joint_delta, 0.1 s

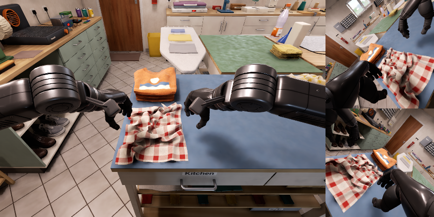R joints 100 47 -82 122 63 -71 55, 482 -100 989, 11 5 -99, 91 40 12, 40, tips 15 20 124, 21 74 125, 4 75 125, -13 76 122, -28 78 109. L joints 96 52 -77 123 64 -71 51, 478 127 988, 11 -5 -99, -91 40 -12, 40, tips 15 -20 124, 21 -75 125, 4 -75 125, -13 -76 122, -28 -78 109. Torso joints 230. Base. Head 0 34. Camera 132 0 1326, 76 0 -65, 0 -100 0

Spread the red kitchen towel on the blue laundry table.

R484483487539457471569499t500500501i500499500m500500500r500498500l500500500 L481514491549464483553499t500501500i500501500m500502500r500502500l500501500 B500500500
